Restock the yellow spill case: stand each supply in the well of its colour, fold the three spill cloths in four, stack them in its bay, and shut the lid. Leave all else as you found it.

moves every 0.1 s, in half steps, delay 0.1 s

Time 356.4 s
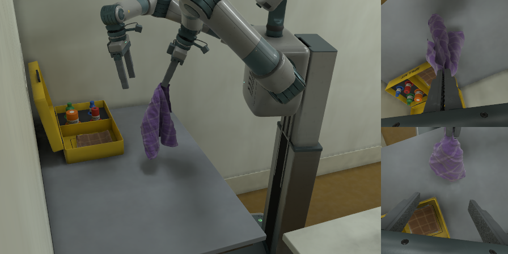C530 R443671633519598497488500401100e468610711 L478671630463593501500501400003e511567556

R457538507504540506500 L495482464505468486500e506504470
R455538507503540508500 L495482462505466484500
R455538507503540508500e496510496 L493480461503466484500
R457538507503540508500 L495480460503466484500
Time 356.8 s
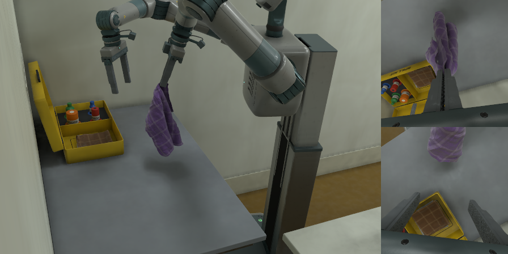C530 R435678634515599496466501406100e468613711 L477668624471596498518503402003e512568551

R458538505501540508500 L495480460505468486500
R457540507501540508500 L495480462505468486500
R460542505501540508500 L495480462505468486500
R460546505504540506500 L495482464505466484500
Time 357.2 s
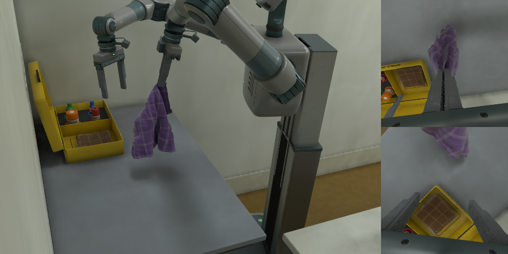C530 R428684635510599494445501416100e467614711 L476665617480598496536504407003e513569545

R460550505504540506500 L495482464505466484500
R460558505504540506500 L493482463505466484500
R460574505504536506500 L493482463505468486500
R458590503504532506500 L492484465505468486500
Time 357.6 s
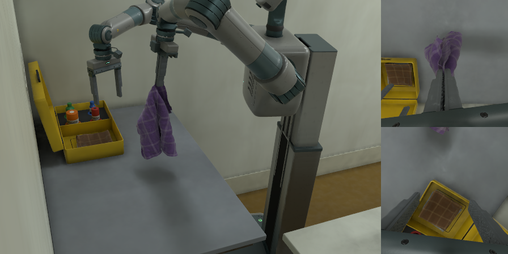C530 R421694636505600495427500431100e466618710 L474662611489599496553502415003e514570540

R460604501506528504500 L490484467505468486500
R464610501506526504500e487560461 L490486469507468486500
R466612500506526504500 L488486469511466489500
R466612500504526504500 L488488471513468493500
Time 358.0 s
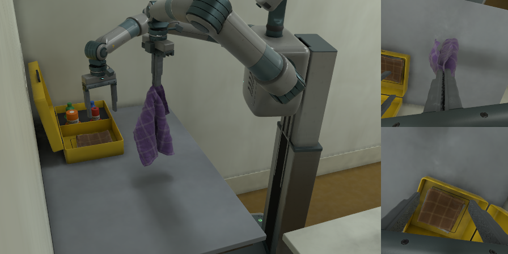C530 R414711636503600497417501444100e464627706 L472660606498600499568500427003e515572536

R468612500504526504500 L488488473515468493500
R468608500504524504500 L488490477515468493500
R474590502504520504500 L486490477515466493500e508516467
R480568503502516504500 L484492477515468493500e508516469
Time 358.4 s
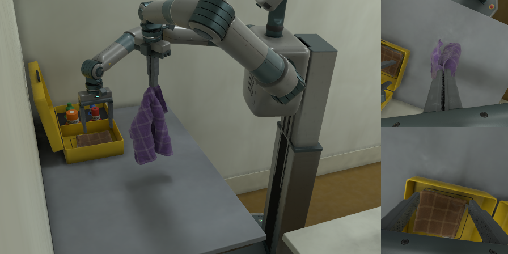C530 R408729636501600499410501457100e463637699 L470658601502600507580503441003e517574529

R488538501 L482490477516468495500
L484490479516468495500
L484490479515468493500
L484492479515468493500
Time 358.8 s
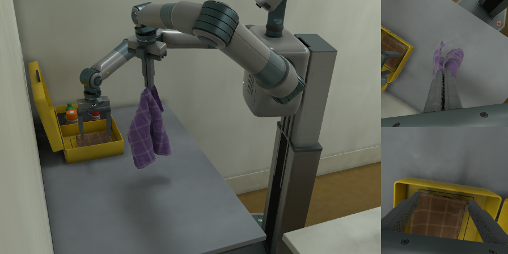C530 R406736636500600500408500462100e463644696 L467657597503599516590504457003e519577523

L482492479515468493500
L481492481515466493500
L482490479515466493500
R504498502 L482490479517468493500
